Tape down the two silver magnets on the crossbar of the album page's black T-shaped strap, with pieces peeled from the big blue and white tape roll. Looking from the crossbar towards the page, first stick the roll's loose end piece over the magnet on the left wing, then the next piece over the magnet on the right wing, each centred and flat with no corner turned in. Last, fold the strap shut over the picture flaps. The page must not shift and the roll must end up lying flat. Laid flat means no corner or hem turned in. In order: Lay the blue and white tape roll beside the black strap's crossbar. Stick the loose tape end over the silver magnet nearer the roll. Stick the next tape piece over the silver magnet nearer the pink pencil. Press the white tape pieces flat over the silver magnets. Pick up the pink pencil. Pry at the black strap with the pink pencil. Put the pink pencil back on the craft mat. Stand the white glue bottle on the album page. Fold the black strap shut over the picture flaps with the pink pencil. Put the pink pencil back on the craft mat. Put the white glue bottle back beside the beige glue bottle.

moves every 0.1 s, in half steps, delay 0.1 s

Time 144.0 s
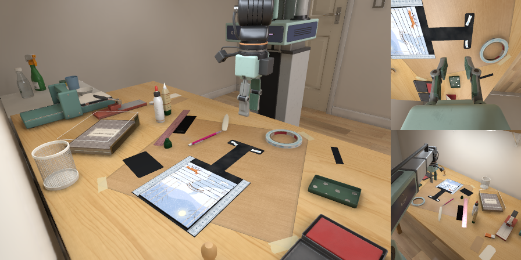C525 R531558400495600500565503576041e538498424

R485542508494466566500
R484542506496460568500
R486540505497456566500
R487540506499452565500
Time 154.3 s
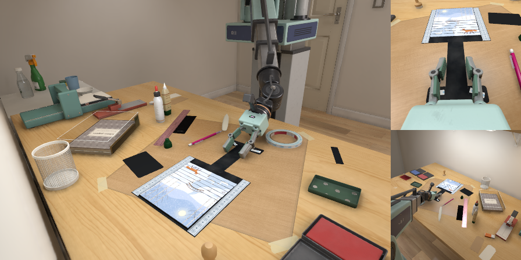C525 R523590404440543433425500567043e561554464

hold
R500500500502500499500
R500496500505500496500
R499492498508500493500
R499488498512500489500
R496486498515500487500
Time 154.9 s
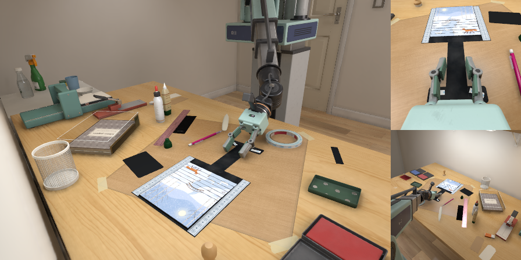C525 R523589404441546434425500567042e560552463

R497484497515500484500
hold
hold
R502498499
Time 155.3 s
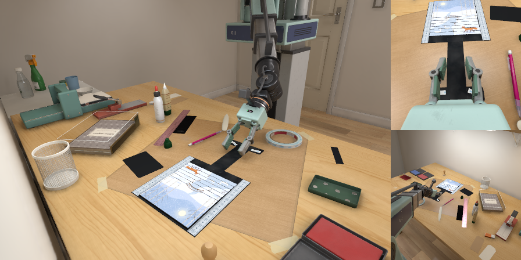C525 R523587403444555438425500567042e558545461

R500498500502500499500
hold
R500500500
hold
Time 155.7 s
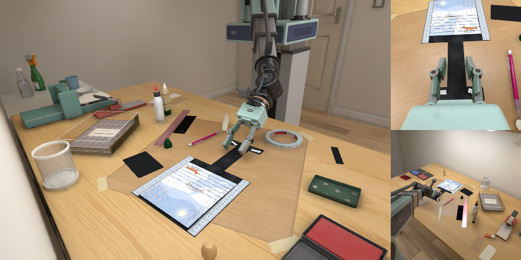C525 R523587403445556438425500567042e558544461

R500504500497500503506
R501508502492500507500
R501512502488500511500
R501512502486500512500
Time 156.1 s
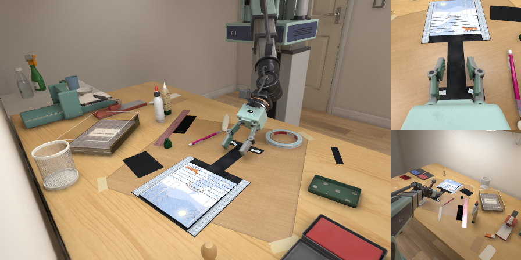C525 R523588404444553437426500567048e558546461

R501512502486500512500
R501510502488500511500
R501506502491500508500
R501504502
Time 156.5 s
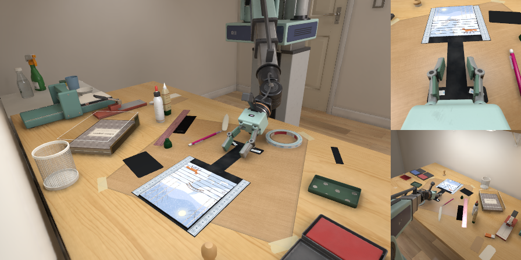C525 R523590404440545433425500567048e560552463

hold
R500502500
hold
hold
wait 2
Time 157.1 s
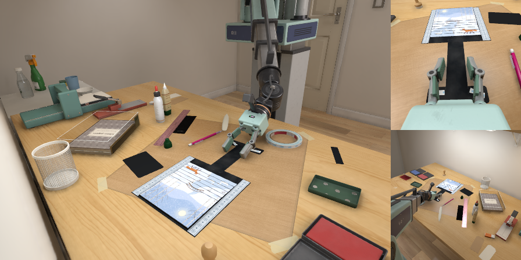C525 R523590404440543433425500567048e561553464

hold
hold
R500500500500500500495
hold
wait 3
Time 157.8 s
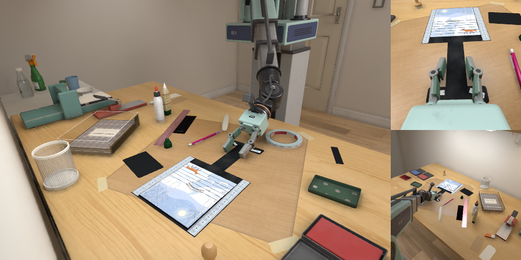C525 R523590404440543433425500567043e561553464

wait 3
R500502500
R500504500
R500506500
R500508500
R500508500500500500500
hold
hold
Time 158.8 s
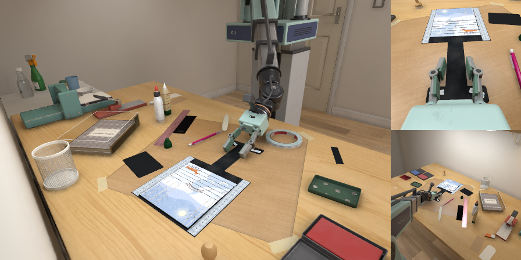C525 R523590404440542432425500567044e561554464

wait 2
R499506498
R499504498
R499502498
R499500498
hold
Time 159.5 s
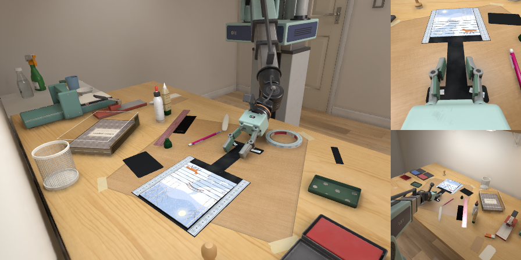C525 R523590404440542432425500567044e561554464

hold
hold
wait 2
R500500500500500500504
hold
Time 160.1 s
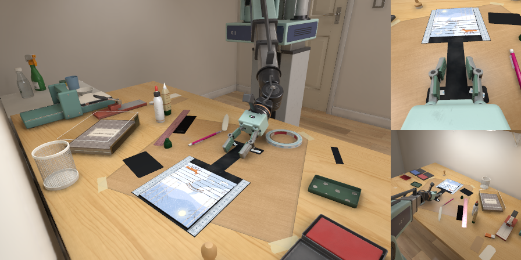C525 R523590404440543433425500567044e561554464

hold
hold
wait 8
R500500500500500500496
hold
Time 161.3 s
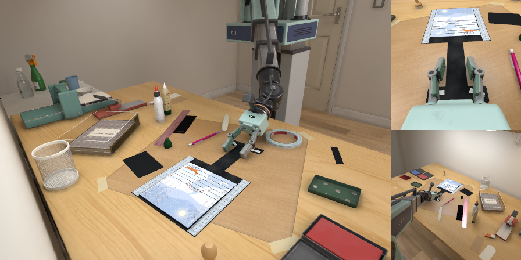C525 R523590404440543433425500567048e561554464

hold
hold
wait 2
R500500500502500499500
R500498500503500497500
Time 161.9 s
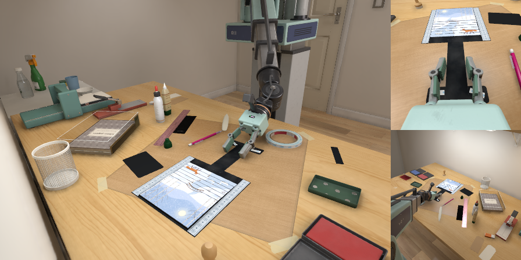C525 R523590404440543433425500567044e561553464

R499494498505500496500
R499492498508500493500
R499490498511500491500
R499488498512500489500
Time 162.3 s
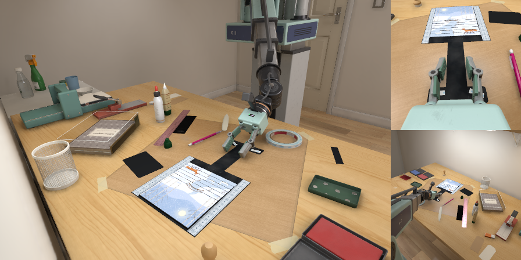C525 R523589404441546434425500567044e560552463

hold
hold
hold
hold
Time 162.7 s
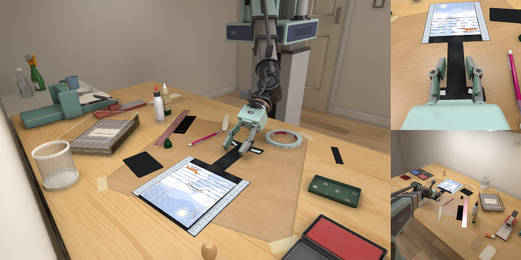C525 R523588404443551436426500567044e559547462

hold
R500504500497500503504
R501508502494500505500
R501510502491500508500
R501510502489500509500
